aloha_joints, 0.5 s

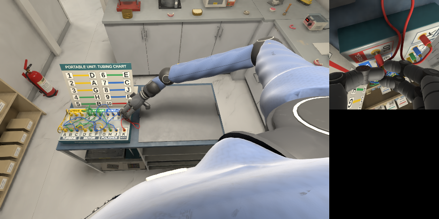R joints 58 48 -95 106 -23 0 -8, 655 -10 98, 13 77 -63, -80 45 39, 0, tips 0 -11 158, 15 8 161, -15 1 159. Torso joints 924. Base. Head -25 58. Camera 118 -36 905, 47 -22 -85, -43 -90 0
[1.011, 0.830, -1.658, 1.858, -0.403, 0.004, -0.140, 0.00, 0.000, -0.011, 0.158, 0.015, 0.008, 0.161, -0.015, 0.001, 0.159, 0.924, 0.000, 0.000, 0.000, -0.441, 1.017]

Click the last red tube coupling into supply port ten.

[1.011, 0.838, -1.657, 1.855, -0.406, 0.013, -0.144, 0.00, 0.000, -0.007, 0.155, 0.015, 0.003, 0.158, -0.015, -0.002, 0.157, 0.924, 0.000, 0.000, 0.000, -0.439, 1.017]
